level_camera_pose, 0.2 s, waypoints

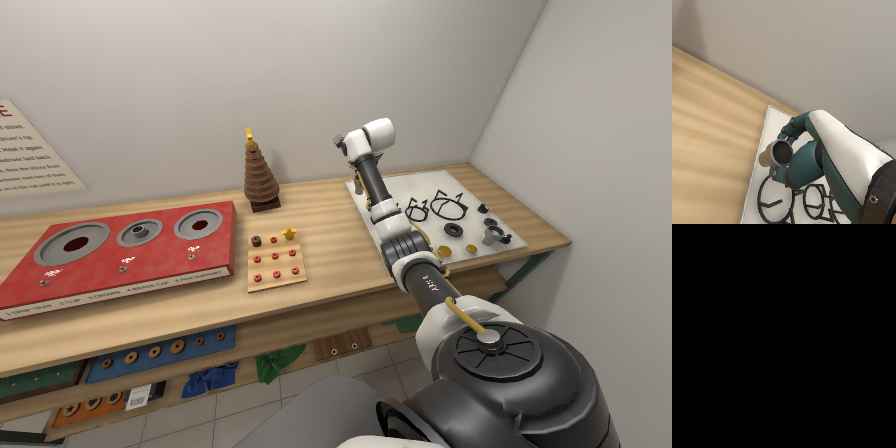R 101 442 678, 0 100 0, -1 0 100, 37, tips 15 20 124, 24 73 125, 6 72 125, -10 43 56, -22 42 51. Base. Head -36 41. Camera 611, 2 70 71, 100 -3 0
R525611419500600500499500600037t500500500i500500500m500500500r500500500l500500500 B500500500 E500500

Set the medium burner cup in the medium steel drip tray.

R525611419500600500499500600023t501514497i499492499m500493498r500499500l501500501 B498540569
